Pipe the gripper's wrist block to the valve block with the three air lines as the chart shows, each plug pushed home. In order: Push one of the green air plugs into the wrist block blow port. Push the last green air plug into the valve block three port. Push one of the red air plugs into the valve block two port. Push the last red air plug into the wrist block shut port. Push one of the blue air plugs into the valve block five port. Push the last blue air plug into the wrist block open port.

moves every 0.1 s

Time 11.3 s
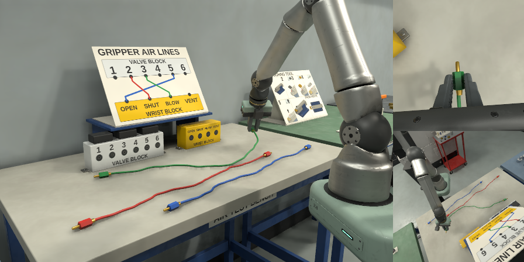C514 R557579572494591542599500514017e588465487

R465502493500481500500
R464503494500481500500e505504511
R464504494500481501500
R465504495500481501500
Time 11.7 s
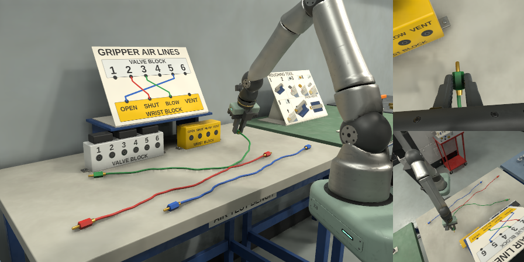C514 R541581570482590539591500542017e589467491

R465505495500482500500
R467505496500484500500
R470506497500487500500
R476507501500492500500
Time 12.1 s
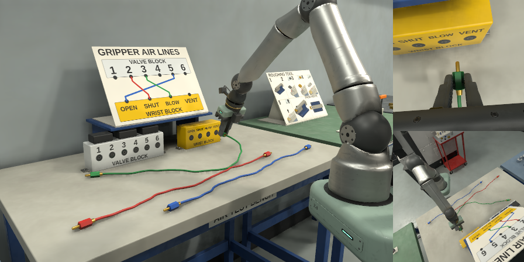C514 R526583568474591533578500563017e588471498

R482508503
R491505502
R497501501500500501500
hold
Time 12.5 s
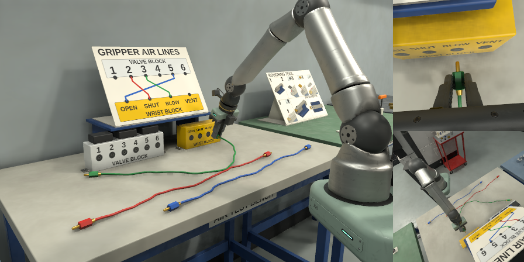C514 R521585569472590532576500565017e585473500

hold
R496500505
R492500511
R492501511
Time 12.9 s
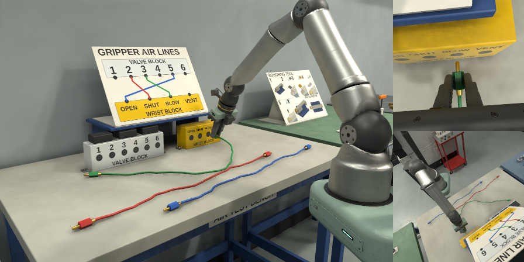C514 R519585571472590532576500565017e585475502

R495500507
R496499506
R495500506
R495500507
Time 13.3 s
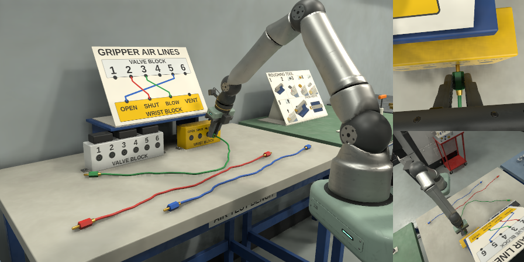C514 R517585574472591532576500565017e583476504

R495500507
R494500507
R494500508
R494500507
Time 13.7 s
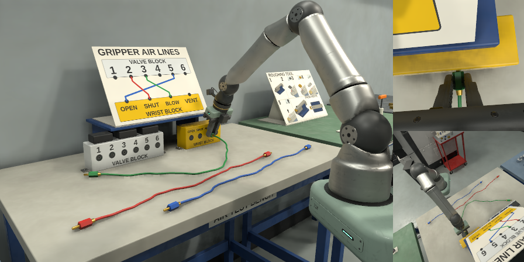C514 R516585575473591531576500565017e582478505

R496500505
hold
hold
R499500502
R501500500
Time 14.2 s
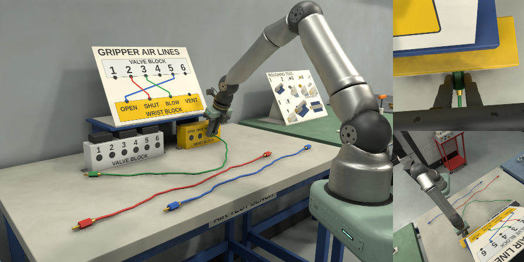C514 R516585575472591532576500565017e583478505

R501500499
hold
hold
R501500499500500499519
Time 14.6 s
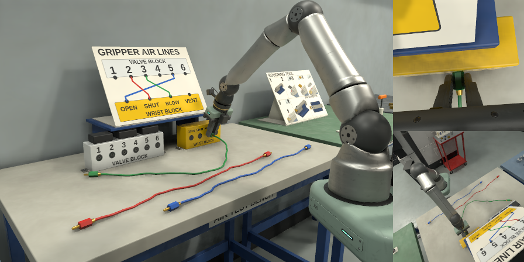C514 R516585575472590532576500565022e583477505

hold
hold
hold
R502495497
R505486493
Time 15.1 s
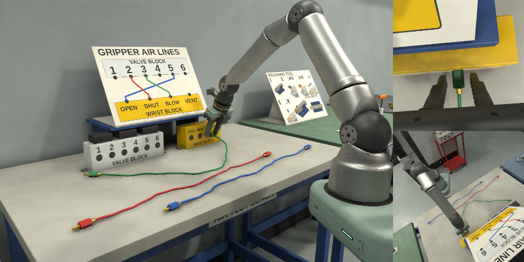C514 R516585575473591532576500565036e583477504

R501479485500498501500
R489477475501494501500
R476480467502491501500
R467486463502490502500
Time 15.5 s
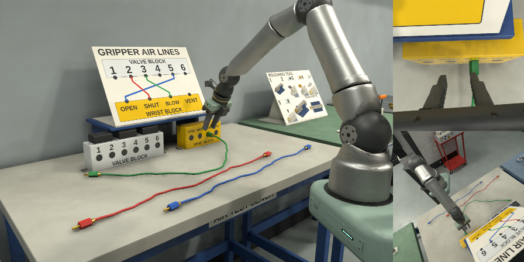C514 R512575565469590532571500571036e585471496

R463491463502489503500
R461493464502488502500e493498493
R459495464502488502500
R459497464501489503500
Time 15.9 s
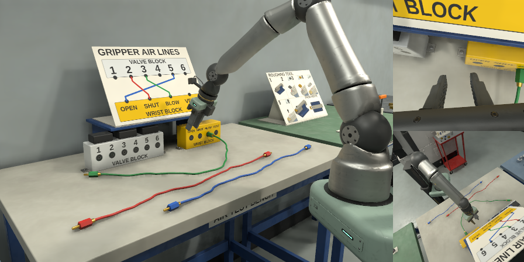C514 R495572548460587528557499582036e581470492

R459499464501489503500
R459499465501489503500
R458500465501488503500
R458500465502488503500
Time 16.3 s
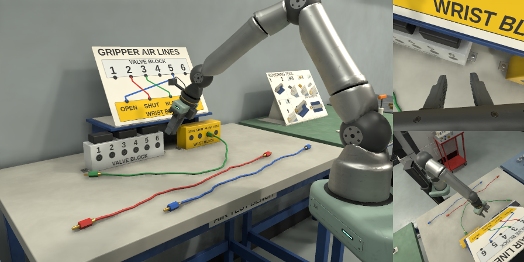C514 R476571532452585522542500591036e574472490

R459502465502489503500
R458502466501489503500
R458504466500488503500
R459505466500488503500
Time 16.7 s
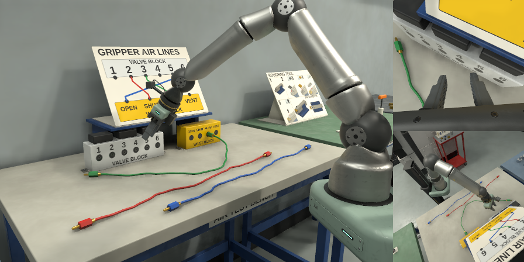C514 R460572519446583516528500596036e564476490

R459506465501489504500
R459507466501489504500e476519504
R459509466500489503500
R459511467500489503500
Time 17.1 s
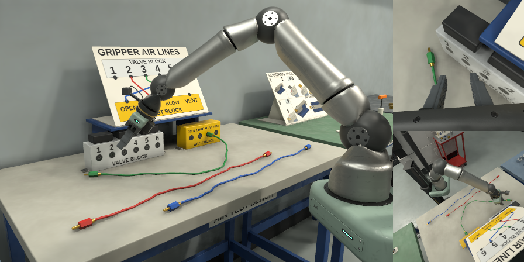C514 R439576501440580505508500600036e553485491

R462513468500489504500
R468516474500490504500
R477517482500493503500
R486517489500495502500
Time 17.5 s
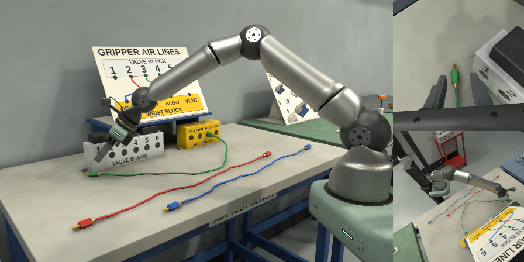C514 R425583489436577496494500600036e543496492

R494512495
hold
R500500499
hold
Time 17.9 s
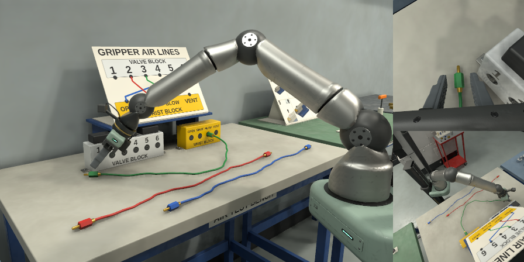C514 R423586488436576495491500600036e541499493

hold
R498510500
R496520500500501500500
R496520500
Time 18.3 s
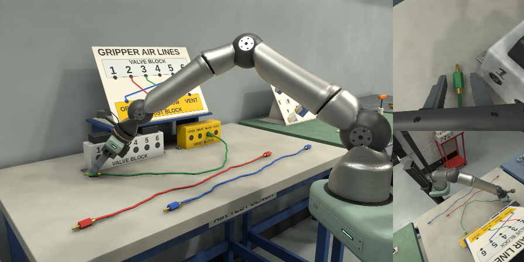C514 R422591488436577495492500600036e539501493

R497513499
R498507500
hold
hold
hold
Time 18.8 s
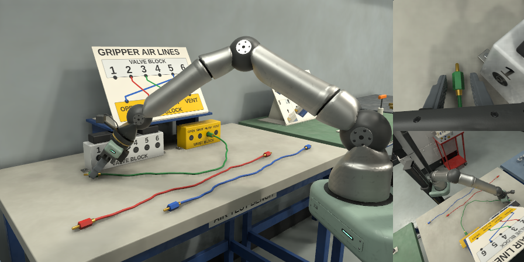C514 R422594488436576495492500600036e537503492

R500500500500500500464
hold
hold
hold
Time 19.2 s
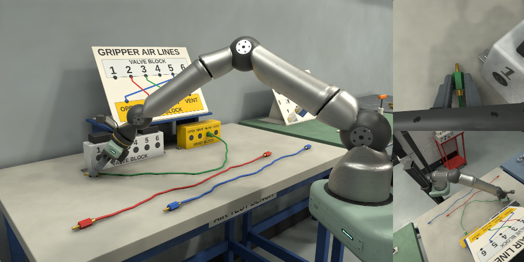C514 R422594488436576495492500600017e537503492

R501498500
R502491501500503500500
R503483501500506500500
R506480502500511500500
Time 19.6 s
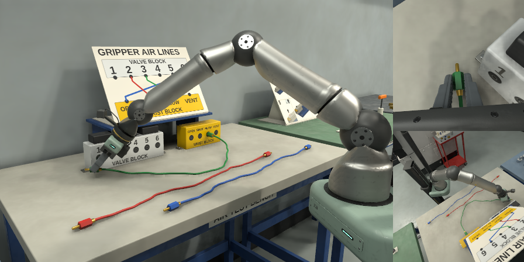C514 R423589488435576499499500600017e538499489

R509481504500515499500
R512482504500516500500
R514485505501516500500
R515488505501514500500
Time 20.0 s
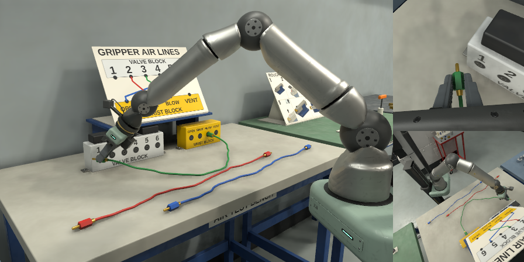C514 R428583490437576513520500598017e540488473

R513491504500512500500
R507495504500507500500
R502499501
hold
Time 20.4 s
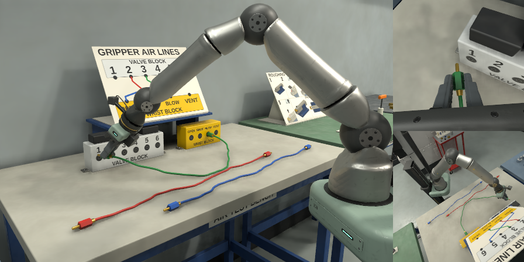C514 R431580491438576520531500595017e541485465

hold
R506498502500505499500
R513496504500510499500
R517495505500513500500
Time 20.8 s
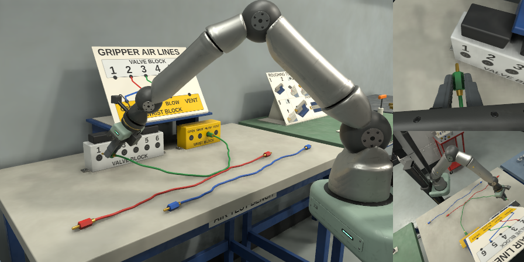C514 R435579492441577526540500592017e542483461

R520496508500516500500
R521498508500517500500
R521499508501517500500
R521502510501517500500
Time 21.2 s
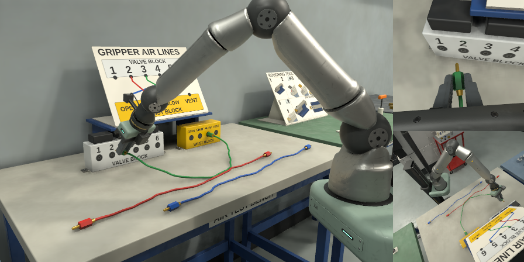C514 R444578496449576540562500578017e543482447

R520505511500516500500
R516508513500514500500e495506487
R512512515500512499500
R505513513500508499500
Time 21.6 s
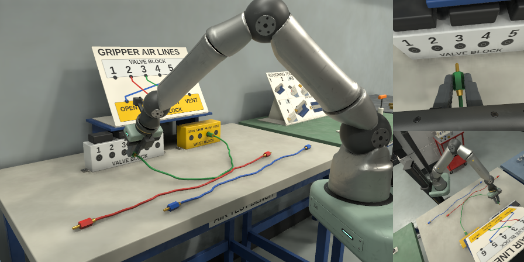C514 R450582501458576549576500565017e541484440

R499512511
R498507507
hold
hold
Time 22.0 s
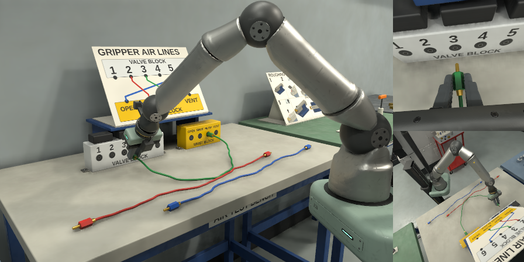C514 R450585505459577550578500563017e538487441

hold
R495500506
R489500512500501500500
R489501513
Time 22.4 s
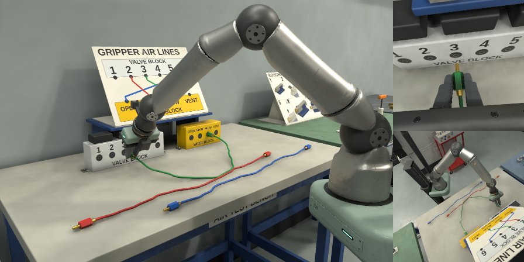C514 R447585508460577550578500563017e537488443

R492500509
R495499507
R495500506
R495500505
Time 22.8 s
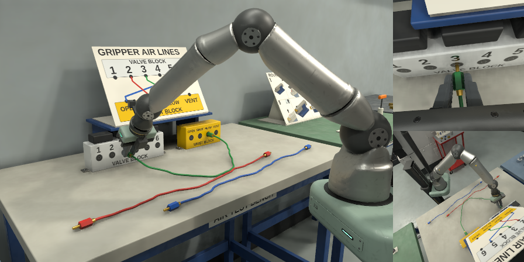C514 R444585511460577550578500562017e535490446

R495500506
R494500507
R494500508
R494500507
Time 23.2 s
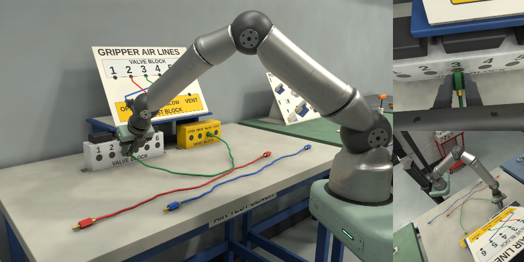C514 R443585512460577550578500562017e534491449

R493501509
R493501508
hold
hold
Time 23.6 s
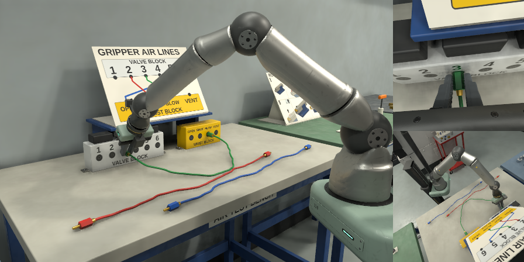C514 R442585513461577550578500563017e534491450

R498500502
R500500500
R501500499
hold
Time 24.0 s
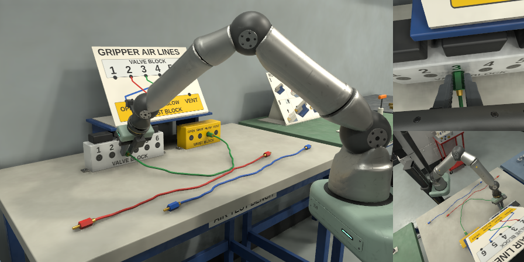C514 R442585513460577550578500563017e534491449

hold
R501500500500500500519
hold
hold
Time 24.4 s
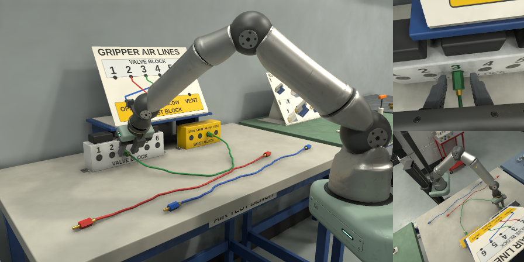C514 R442585513459577550578500563036e534491449

hold
R502495497
R505486492
R507479485500496500500
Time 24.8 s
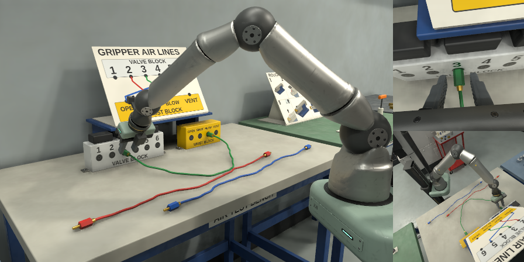C514 R443582512459577550578500563036e536489448

R506479477499490499500
R503483470498486498500
R501487466498484498500
R499490463498482498500
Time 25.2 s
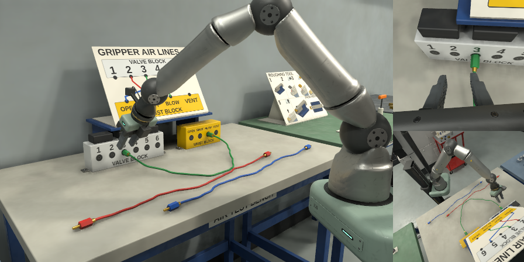C514 R445574497451579538561500579036e545480449

R499493463498482497500
R499495462499482497500
R498496461499482498500
R498497462498482497500
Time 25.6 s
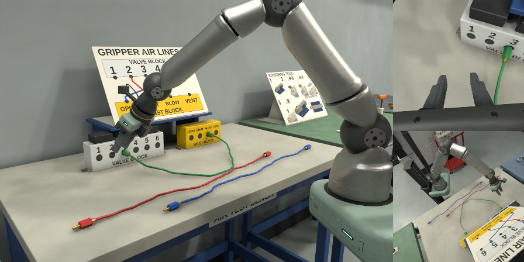C514 R445571480446581522537499593036e551475454

R498499463498482497500
R498500462499482497500
R498500461499481497500
R497501462499481497500
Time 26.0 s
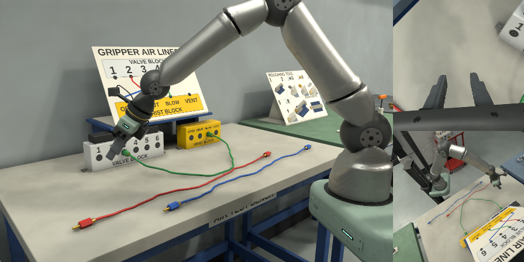C514 R444571465446584507513500599036e553474460

R498502463499482497500
R498503461500482497500
R498504462500482497500
R498505463500482497500e491510512
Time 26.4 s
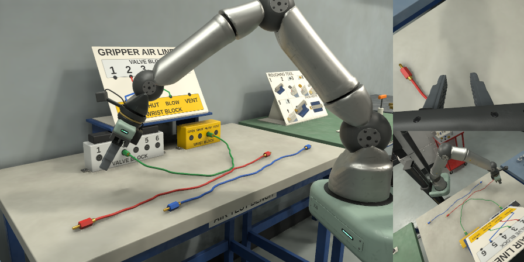C514 R443573446451587491481500598036e550476464

R498506464500482497500
R498506464500482498500
R498508463501482498500
R498510464501482497500
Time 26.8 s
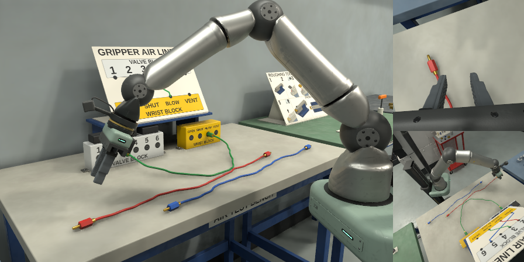C514 R442576429458588479455499589036e544482467

R498513465501482497500
R499515469501483498500
R500516474501485498500
R500516482501489499500
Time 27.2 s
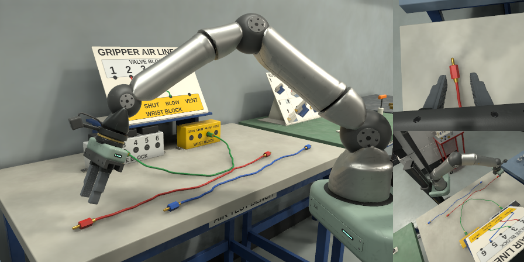C514 R442582417468590472434500575036e537490467

R499516490501493499500
R500511495500496499500
R500505498
hold
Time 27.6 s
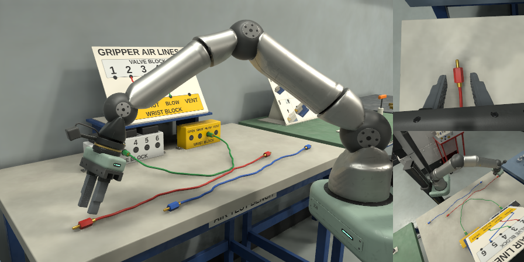C514 R442586415470591471431500572036e533494467

hold
hold
R499510498500499500500
R497520497500498500500
R496520497
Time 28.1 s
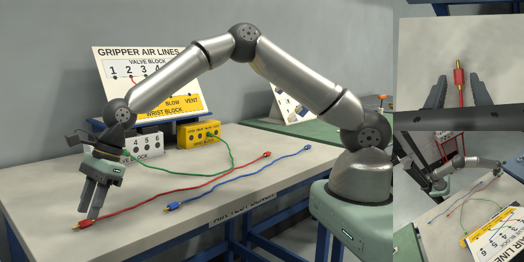C514 R441591414471591470429501571036e531497467

R498513498
R499507499
hold
hold
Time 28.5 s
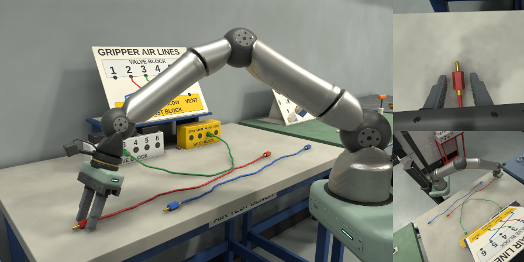C514 R441594413470591470429500571036e530499466

hold
R500500500500500500464
hold
hold
hold
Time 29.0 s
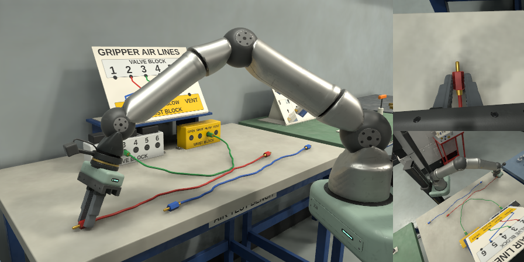C514 R441595413470591470429500571017e530499466

R500494501500502500500
R500484503500505500500
R501477508500508500500
R501476514500513500500
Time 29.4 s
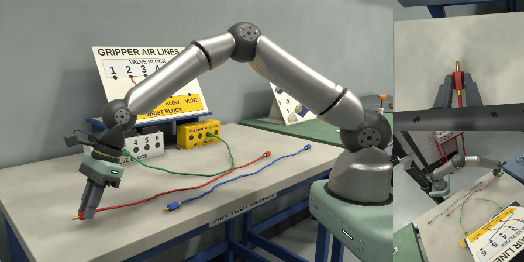C514 R441590414469591472433500574017e533494465

R501478518500515500500
R501483519501513500500
R501490515501509500500
R500496506500505500500
